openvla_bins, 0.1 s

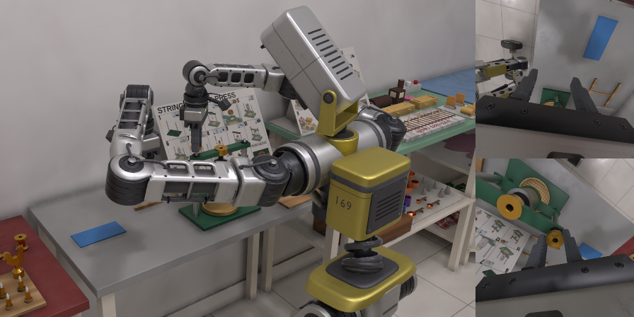R -116 -37 1526, -2 91 42, -12 41 -90, 28. L -244 43 1382, -3 91 42, -61 -35 71, 59. Base. Camera 854, 3 -91 -42

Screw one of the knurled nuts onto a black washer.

128 130 129 128 128 128 43 128 128 128 128 128 128 136 128 128 128
